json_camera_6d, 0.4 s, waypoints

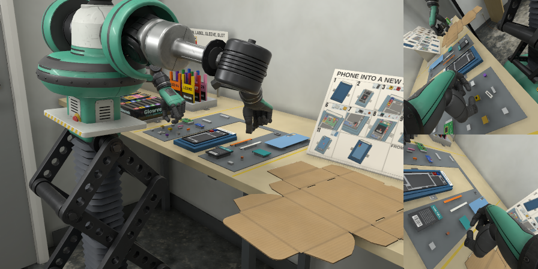R 158 -4 1344, 2 94 33, 43 -31 85, 2, tips 17 34 107, 18 60 108, 6 43 75, -10 40 66, -21 39 60. L -116 -41 1649, 1 95 32, -67 -23 71, 5, tips 18 -32 107, 18 -62 108, 7 -44 74, -10 -40 66, -21 -39 60. Base. Camera 522, -1 -95 -32
{"right": {"position": [0.158, -0.004, 1.344], "rotation": [-0.904, -0.126, 0.408, 0.427, -0.305, 0.851], "gripper": 0.002, "thumb": [0.017, 0.034, 0.107], "index": [0.018, 0.060, 0.108], "middle": [0.006, 0.043, 0.075], "ring": [-0.010, 0.040, 0.066], "little": [-0.021, 0.039, 0.060]}, "left": {"position": [-0.116, -0.041, 1.649], "rotation": [-0.744, 0.221, -0.631, -0.668, -0.227, 0.708], "gripper": 0.005, "thumb": [0.018, -0.032, 0.107], "index": [0.018, -0.062, 0.108], "middle": [0.007, -0.044, 0.074], "ring": [-0.010, -0.040, 0.066], "little": [-0.021, -0.039, 0.060]}, "base": [0.000, 0.000, 0.000]}

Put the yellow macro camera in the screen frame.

{"right": {"position": [0.159, -0.003, 1.344], "rotation": [-0.904, -0.127, 0.408, 0.427, -0.305, 0.851], "gripper": 0.003, "thumb": [0.017, 0.033, 0.107], "index": [0.018, 0.059, 0.108], "middle": [0.006, 0.044, 0.074], "ring": [-0.009, 0.040, 0.066], "little": [-0.021, 0.039, 0.060]}, "left": {"position": [-0.118, -0.018, 1.659], "rotation": [-0.750, 0.221, -0.624, -0.661, -0.238, 0.711], "gripper": 0.006, "thumb": [0.018, -0.032, 0.106], "index": [0.018, -0.062, 0.107], "middle": [0.007, -0.044, 0.074], "ring": [-0.010, -0.040, 0.066], "little": [-0.021, -0.039, 0.060]}, "base": [0.000, 0.000, 0.000]}
